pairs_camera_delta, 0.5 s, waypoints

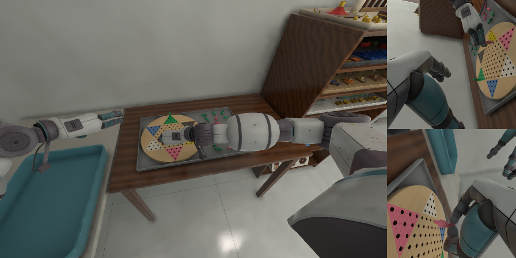R -121 42 745, -25 -1 97, -97 3 -25, 0, tips 24 43 133, 27 70 135, 9 56 79. L -373 -18 593, -11 -9 99, -92 38 -7, 119, tips 21 14 152, 30 -130 154, 6 -130 154. Base. Camera 683, 0 -69 -72

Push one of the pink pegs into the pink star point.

R: position x=-29 y=+17 z=+2 rotation rx=+14.9 ry=-3.6 rz=-10.9 thumb thumb_x=+1 thumb_y=+6 thumb_z=-3 index index_x=+1 index_y=-6 index_z=-3 middle middle_x=+0 middle_y=+0 middle_z=+0 | L: position x=+0 y=+0 z=+0 rotation rx=+0.0 ry=+0.1 rz=+0.0 thumb thumb_x=+0 thumb_y=+0 thumb_z=+0 index index_x=+0 index_y=+0 index_z=+0 middle middle_x=+0 middle_y=+0 middle_z=+0 | base forward=+0 left=+0 turn_left=+0.0
